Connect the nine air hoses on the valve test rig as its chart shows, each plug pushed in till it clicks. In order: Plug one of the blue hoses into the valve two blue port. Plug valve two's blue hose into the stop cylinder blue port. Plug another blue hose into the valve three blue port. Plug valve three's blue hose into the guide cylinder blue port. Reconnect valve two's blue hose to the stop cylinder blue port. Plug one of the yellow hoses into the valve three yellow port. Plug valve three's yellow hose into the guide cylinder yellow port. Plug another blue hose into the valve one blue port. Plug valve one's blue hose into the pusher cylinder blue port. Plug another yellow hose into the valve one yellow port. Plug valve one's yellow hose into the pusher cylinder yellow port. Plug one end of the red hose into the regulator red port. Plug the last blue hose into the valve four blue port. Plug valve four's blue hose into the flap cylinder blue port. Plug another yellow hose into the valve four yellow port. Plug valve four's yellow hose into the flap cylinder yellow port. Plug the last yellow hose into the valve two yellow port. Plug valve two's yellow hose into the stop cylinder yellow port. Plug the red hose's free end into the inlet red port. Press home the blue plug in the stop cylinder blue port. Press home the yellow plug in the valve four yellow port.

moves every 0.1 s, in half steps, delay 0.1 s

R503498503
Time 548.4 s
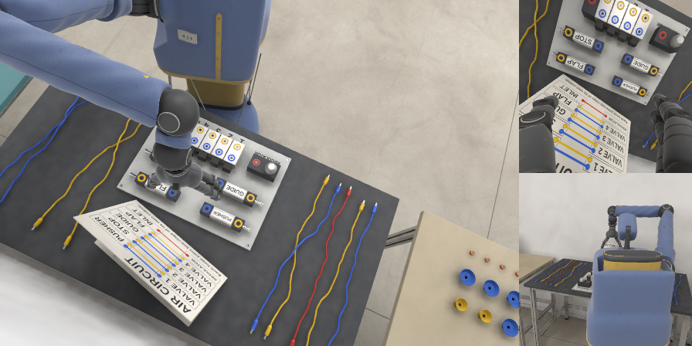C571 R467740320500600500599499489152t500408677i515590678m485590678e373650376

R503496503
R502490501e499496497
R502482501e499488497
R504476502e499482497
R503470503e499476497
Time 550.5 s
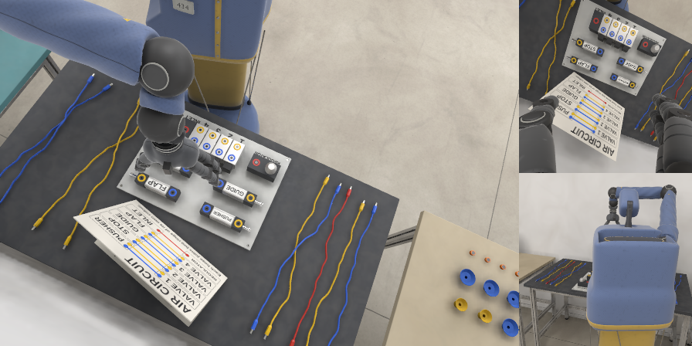C571 R467702320501600500599499490152t500408677i515590678m485590678e374611377

R503452503e499458497
R503458503e499460497
R502454501e499460497
R502452501e499460497
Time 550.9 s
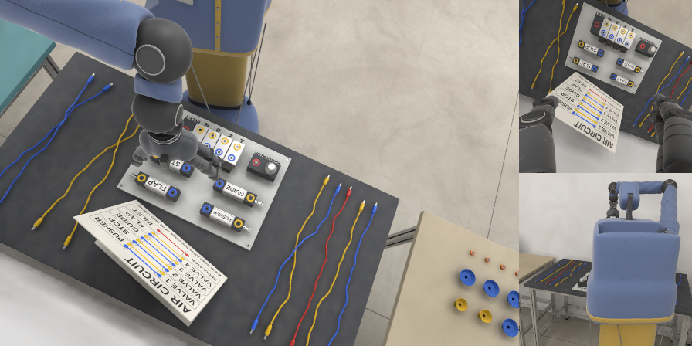C571 R467692320501600500599499490152t500408677i515590678m485590678e374602377

R503452503e499460497
R503454503e499460497
R503452503e501460498
R504458502e500464496
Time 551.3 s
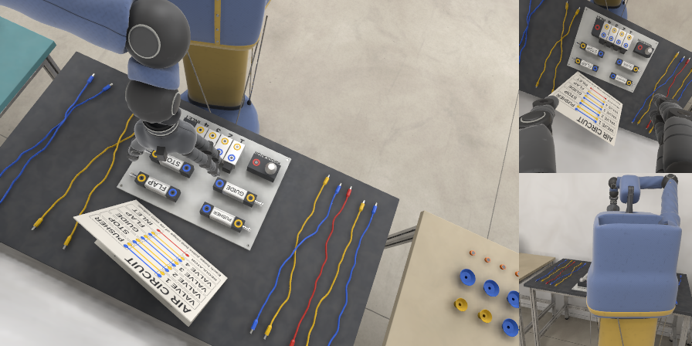C571 R467683320501600500599499490152t500408677i515590678m485590678e374593377

R504458502e500462496
R504456502e499460497
R503450503e500458500
R503456503e499464497
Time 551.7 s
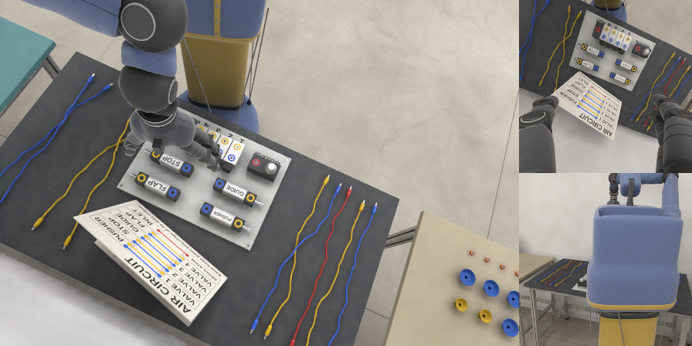C571 R467674320501600500599499490152t500408677i515590678m485590678e374584377

R503456503e499464497
R503458503e499464497
R503458503e499464497
R504458502e500464496
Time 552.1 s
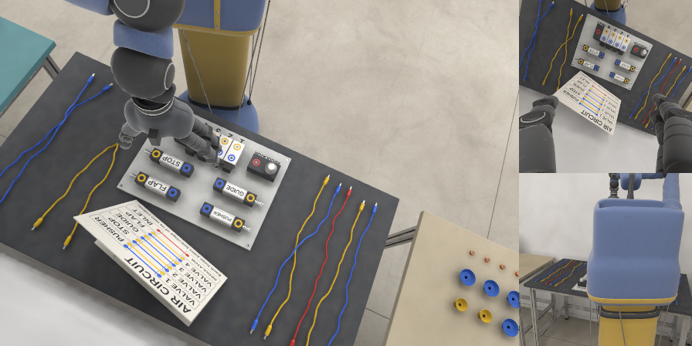C571 R467665320501600500599499490152t500408677i515590678m485590678e374575377

R504458502e500462496
R503456503e499460497
R503454503e499460497
R503452503e499460497
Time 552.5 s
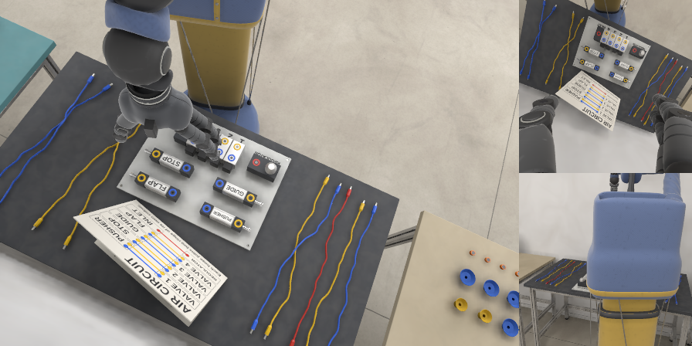C571 R467657320501600500599499490152t500408677i515590678m485590678e374566377

R503454503e500460496
R503460503e498462495
R504468502e499466493
R504474502e500476496
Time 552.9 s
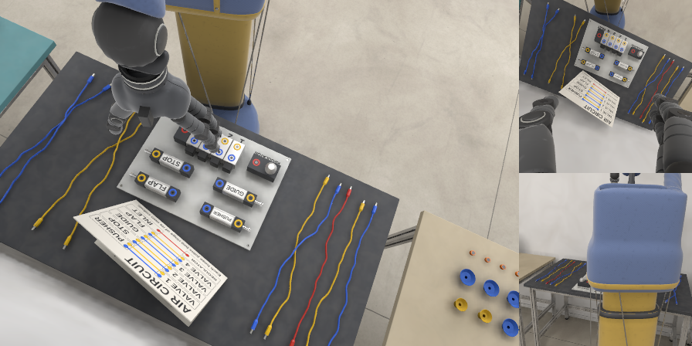C571 R467648320501600500599499489152t500408677i515590678m485590678e374558376

R503480503e499486497
R503488503
hold
hold
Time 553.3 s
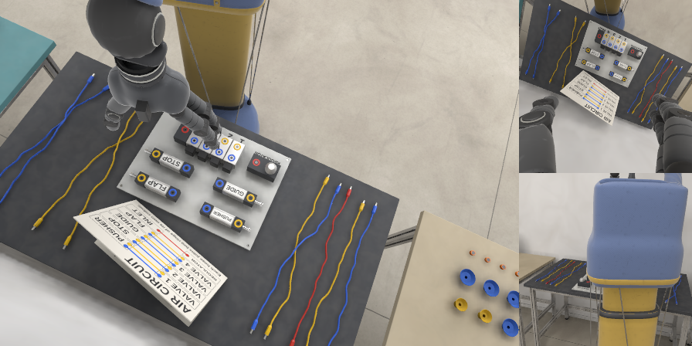C571 R467645320501600500599499489152t500408677i515590678m485590678e373555376

hold
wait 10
B500503499
B499508496
B499515493
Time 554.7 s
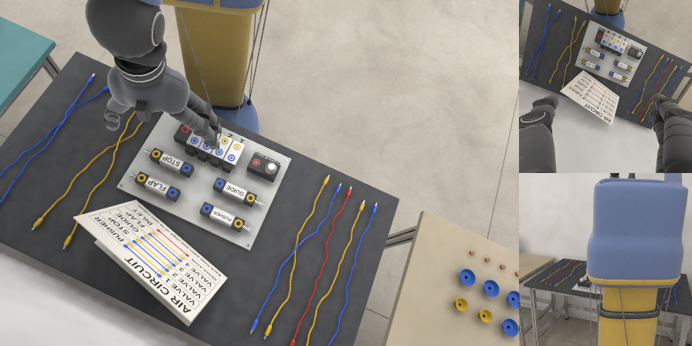C571 R467645320501600500599499489152t500408677i515590678m485590678e375555377

B499522490
B499529488
B498536485
B498542482
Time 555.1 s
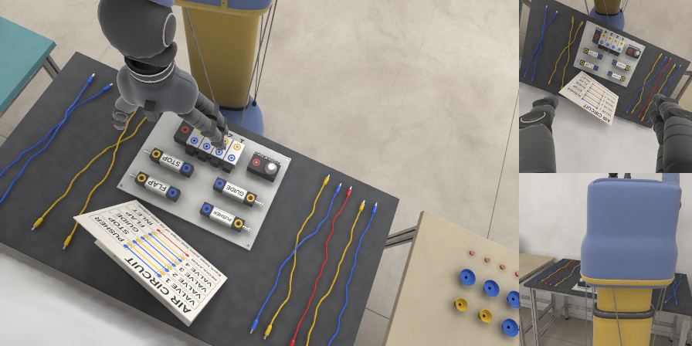C571 R472645320501600500599499486152t500408677i515590678m485590678e383555379

B498547479
B498552477
B498557475
B497562473
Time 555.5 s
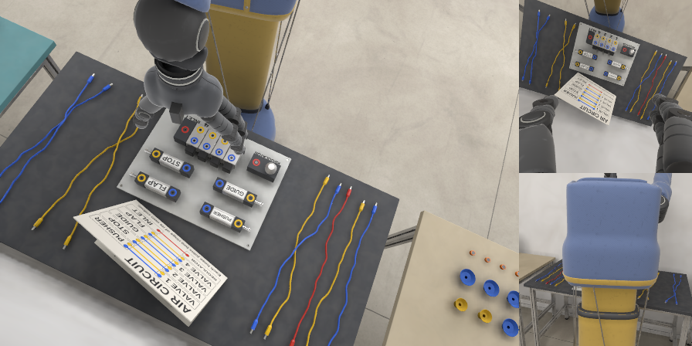C571 R481645319501600500598499480152t500408677i515590678m485590678e396555385

B497566472
B497570470
B498572469
B498574468
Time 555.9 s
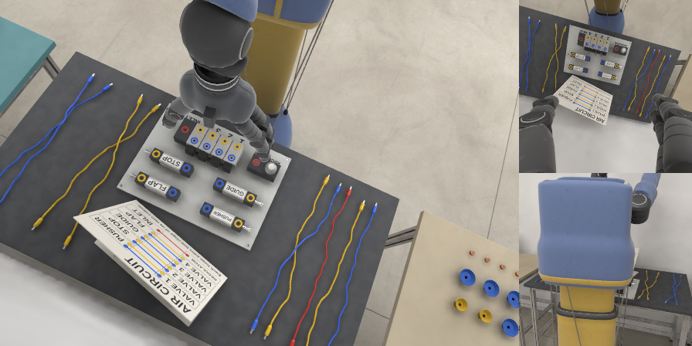C571 R495645318501600500596499472152t500408677i515590678m485590678e416555390

B497575467
B497576467
B498576467
B498576467
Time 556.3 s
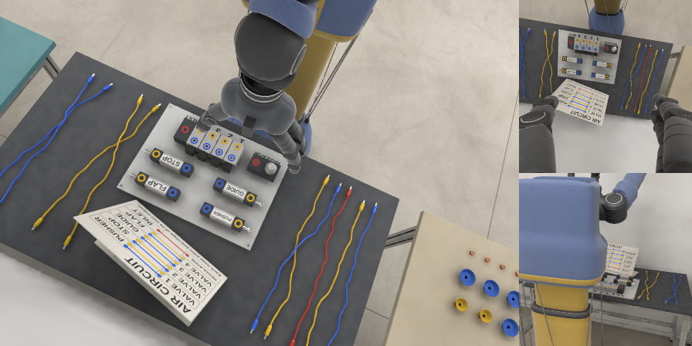C571 R509645314501600499593499463152t500408677i515590678m485590678e437555394

B497575467
B497573468
B498570470
B498567471
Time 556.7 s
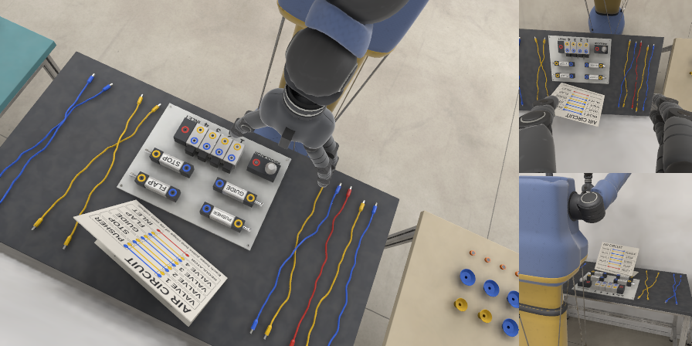C571 R523645309500600500589499454152t500408677i515590678m485590678e458555395

B497564472
B497559474
B498555476
B498550478
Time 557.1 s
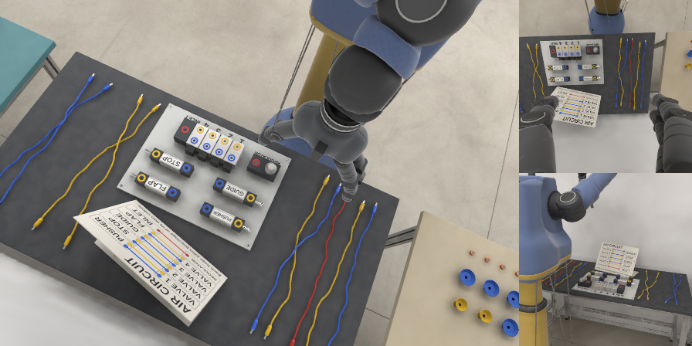C571 R534645305500600499585499447152t500408677i515590678m485590678e476555396

B498544481
R504498502 B498538484
B499532487
B499525489
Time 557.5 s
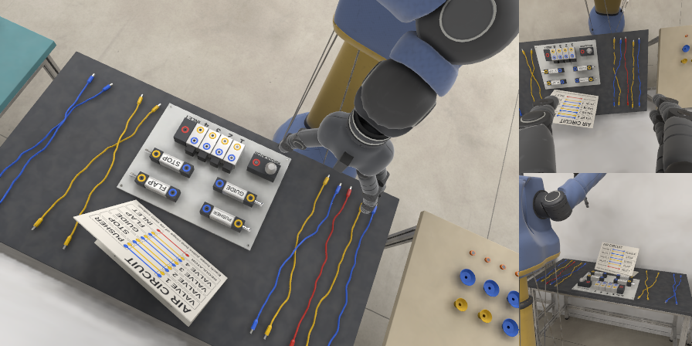C571 R542645300500600499582499443152t500408677i515590678m485590678e487555395

B499518492
B499512495
hold
hold
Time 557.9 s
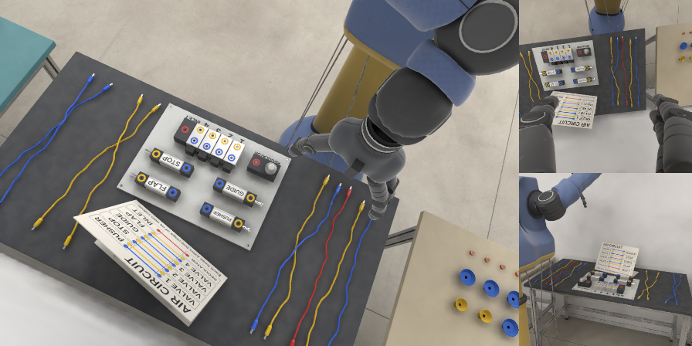C571 R545645299500600499581499441152t500408677i515590678m485590678e491555395

hold
hold
hold
hold
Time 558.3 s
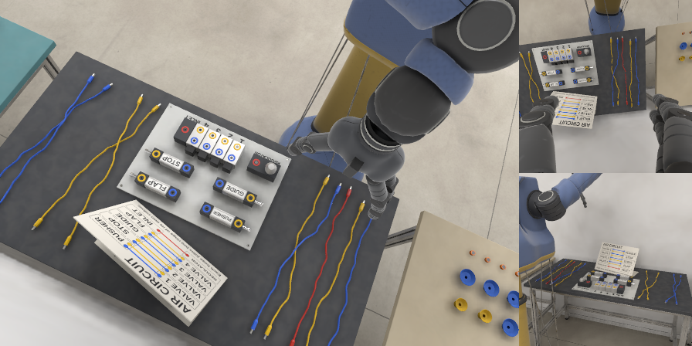C571 R544645299500600499581499441152t500408677i515590678m485590678e491555394

R481500509t500508500i500492500m500492500e498482525
R452504521499500497500t500512500i500488500m500488500e489470552
R434510533495502485500t500511500i500489500m500489500e447502575
R431518540492504473500t500509499i500490499m500490499e404550588
